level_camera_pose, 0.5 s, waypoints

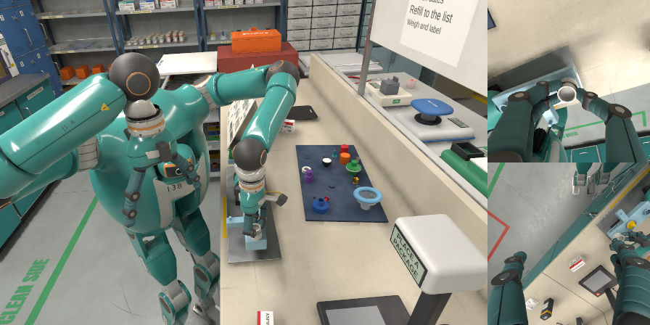R -171 369 456, 0 100 0, 66 0 75, 126, tips 0 -75 146, 12 74 147, -12 74 147. L 4 579 577, 3 100 5, -36 6 -93, 17, tips 0 17 143, 12 -18 146, -12 -18 146. Base. Camera 694, -2 54 84, 100 5 0
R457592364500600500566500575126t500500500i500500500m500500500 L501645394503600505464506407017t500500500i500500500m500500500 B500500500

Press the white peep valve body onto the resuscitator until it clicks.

R458592364 L501647395503600507464507407003t500469482i500528487m500529487
